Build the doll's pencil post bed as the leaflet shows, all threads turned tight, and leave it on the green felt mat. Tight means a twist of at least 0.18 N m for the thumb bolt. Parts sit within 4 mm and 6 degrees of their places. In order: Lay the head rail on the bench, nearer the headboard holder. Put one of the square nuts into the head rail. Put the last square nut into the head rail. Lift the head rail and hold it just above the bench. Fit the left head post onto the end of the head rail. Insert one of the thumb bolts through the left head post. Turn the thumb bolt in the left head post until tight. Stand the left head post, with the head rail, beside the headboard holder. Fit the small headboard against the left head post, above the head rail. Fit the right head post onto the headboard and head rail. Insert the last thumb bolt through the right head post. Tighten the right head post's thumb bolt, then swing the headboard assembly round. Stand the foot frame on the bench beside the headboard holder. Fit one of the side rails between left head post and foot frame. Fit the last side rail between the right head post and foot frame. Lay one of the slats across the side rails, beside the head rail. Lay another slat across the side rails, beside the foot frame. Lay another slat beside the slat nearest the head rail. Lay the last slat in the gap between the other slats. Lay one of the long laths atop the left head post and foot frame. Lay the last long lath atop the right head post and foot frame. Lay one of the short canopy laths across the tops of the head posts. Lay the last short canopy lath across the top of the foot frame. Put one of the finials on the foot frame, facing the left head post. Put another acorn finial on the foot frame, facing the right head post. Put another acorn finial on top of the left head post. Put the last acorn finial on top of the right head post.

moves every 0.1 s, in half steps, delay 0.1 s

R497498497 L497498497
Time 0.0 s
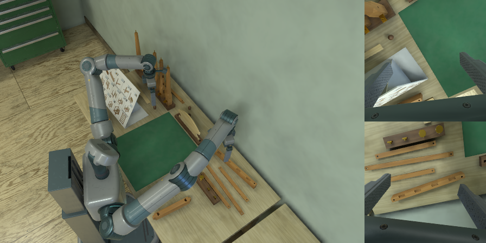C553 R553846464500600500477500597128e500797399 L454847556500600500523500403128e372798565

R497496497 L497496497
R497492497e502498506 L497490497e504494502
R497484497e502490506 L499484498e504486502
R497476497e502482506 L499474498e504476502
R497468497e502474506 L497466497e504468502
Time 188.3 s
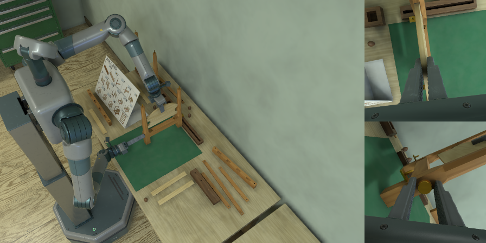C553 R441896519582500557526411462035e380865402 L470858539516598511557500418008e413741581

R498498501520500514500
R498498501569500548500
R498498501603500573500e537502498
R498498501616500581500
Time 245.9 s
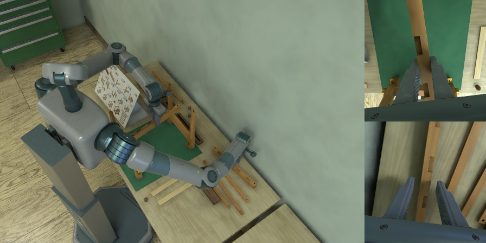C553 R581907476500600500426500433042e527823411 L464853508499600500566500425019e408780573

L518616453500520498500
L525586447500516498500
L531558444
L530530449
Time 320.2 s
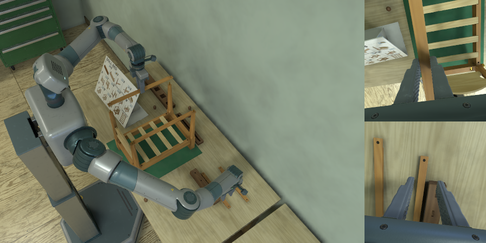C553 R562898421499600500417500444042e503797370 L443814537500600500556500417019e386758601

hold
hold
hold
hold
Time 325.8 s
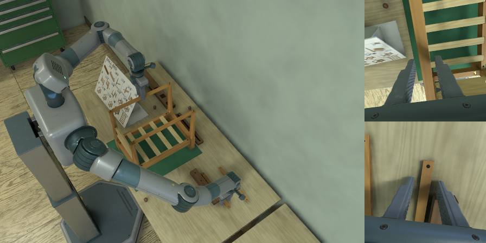C553 R563919422500600500417500444042e501808380 L442826537500600500556500417036e385766600

L496462500
R497498501
hold
L497496501
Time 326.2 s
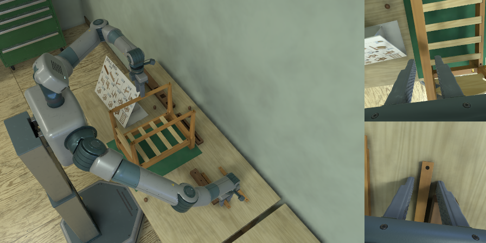C553 R563920422500600500417500444042e501809380 L442820537500600500556500417036e386763600

R497496501500500500460
R497496501500500500460
R497496501500500500461
hold
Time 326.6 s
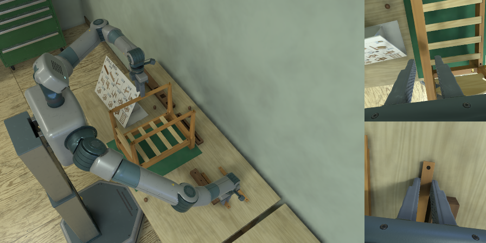C553 R563920422500600500417500444019e501809381 L442820537499600500556500417036e386762600

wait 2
R498484499 L488498512501496498500
R496466500 L479498528501494498500
R489434506500494500500 L462498555500490500500e436498529
R477406514500488500500 L446498582500484500500
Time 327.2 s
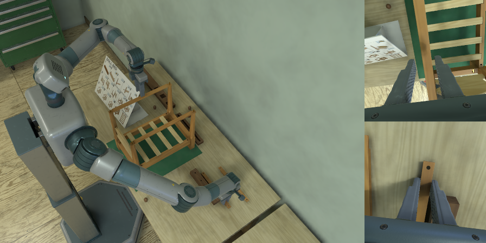C553 R563918422500600500418500443019e501808380 L441820539500600500557500418036e384762601

R461386527500478500500 L431498603500480500500
R443378537500470500500 L423500617500478500500
R436374545499462502500 L419500625500478500500
R432374547499460502500 L419500626500476500500
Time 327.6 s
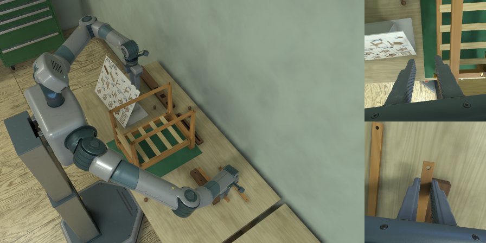C553 R558902426501600500424501436019e502799371 L432820553500600500565500424036e366762607

R432376547499460502500 L421500627500476500500
R432376549499460502500e506468485 L421502625502476501500e366498509
R430376549501458503500e511450489 L422514623502476501500e374500501
R430378549501458503500 L421526621502478501500
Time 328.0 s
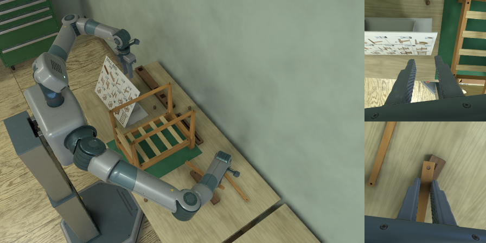C553 R548882433501600500440501420019e503790364 L419820574500600499575499433036e342763611

R427378550501456503500 L424542618502478501500
R422384552499454502500 L427556612502478501500
R419388553499452502500 L431570608502480501500
R417396554499450502500 L436576601503480499500
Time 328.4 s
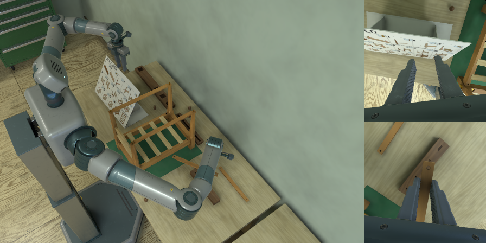C553 R536863442501600500461501408019e504782363 L407826593500600499582500443036e324765609

R415404553499450502500 L444572587503484499500
R413412552499448502500 L453564571503486499500
R414418551499448502500 L463548552
R413426548499448502500 L474536537500492500500
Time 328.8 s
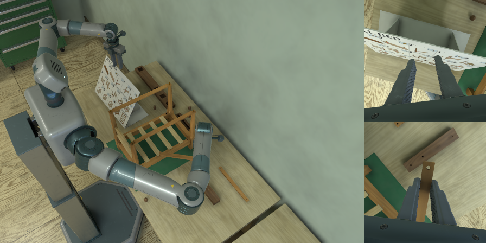C553 R523847450501600500488500401019e507778367 L398838609500600500588500452036e312768607

R413434546501450503500 L484520522
R412440545501450503500e518476549
R412446545501450503500
R412450545500450500500
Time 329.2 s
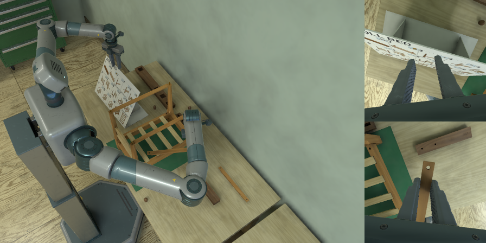C553 R509836459500600500517500401019e509774373 L394843614500600499589500455036e310769606

R412456545500450500500
R412460545500450500500 L499498497
R412464543499450502500
R410466543499450502500
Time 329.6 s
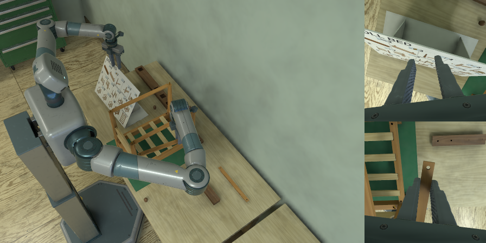C553 R495828466501600500544500410019e512771384 L394843614500600500589500455036e310769606

R411470541499450502500
R411470541499448502500
R411472541499448502500
R409474540501448503500e501482590
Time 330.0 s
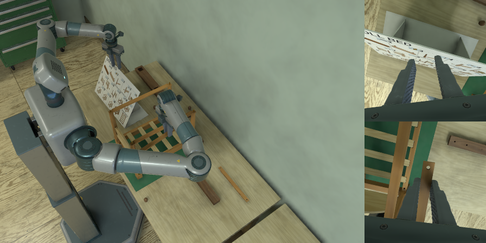C553 R480823474501600500568499426019e514769397 L394843614500600500589500455036e310769606

R409474540502450501500
R410476538502450501500
R411478536500450500500
R411480536499450502500
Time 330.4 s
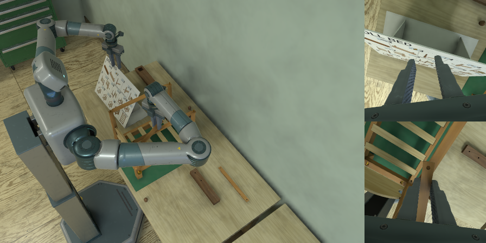C553 R466819481500600500586500449019e514766413 L394843614500600500589500455036e310768606

R411480536499450502500e482460599 Le506502502
R409482536499450502500e479450597
R410484534502450501500
R408486533502450501500
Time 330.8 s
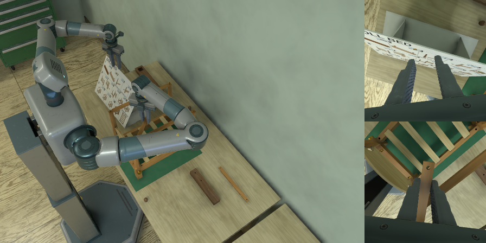C553 R452816487500600499597500475019e512761429 L394843614500600499589500455036e310768606

R407490530502450501500
R407492530499450502500
R407494530499450502500
R407496530499450502500
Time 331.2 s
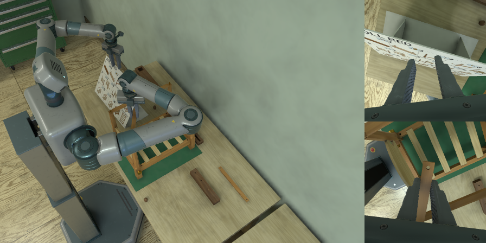C553 R437814493500600500600500504019e506757446 L394843614500600500589500455036e310768606

R406496528500450500500
R407496526502450501500
R409498527502450501500
R414504525502452501500
